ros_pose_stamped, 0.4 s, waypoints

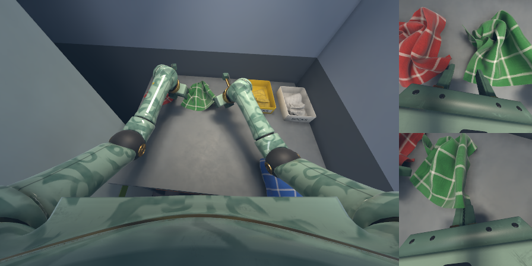R 620 -94 844, 48 29 -83, 54 -84 1, 2. L 653 99 855, 42 -15 -89, -33 -94 0, 50. Base. Head 0 60. Camera 127 0 1374, 50 0 -87, 0 -100 0
right_pose: {position: {x: 0.6196, y: -0.0942, z: 0.8437}, orientation: {x: -0.917, y: -0.269, z: -0.285, w: 0.077}}
right_gripper: {position: 0.0019}
left_pose: {position: {x: 0.6532, y: 0.0989, z: 0.8548}, orientation: {x: 0.960, y: -0.162, z: 0.227, w: 0.038}}
left_gripper: {position: 0.0495}
base: {forward: 0.0000, left: 0.0000, turn_left: 0.000}
head: {pan: -0.001, tilt: 1.049}

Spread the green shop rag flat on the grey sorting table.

right_pose: {position: {x: 0.6136, y: -0.1082, z: 0.8450}, orientation: {x: -0.912, y: -0.293, z: -0.274, w: 0.086}}
right_gripper: {position: 0.0003}
left_pose: {position: {x: 0.6586, y: 0.0921, z: 0.8482}, orientation: {x: 0.958, y: -0.173, z: 0.227, w: 0.041}}
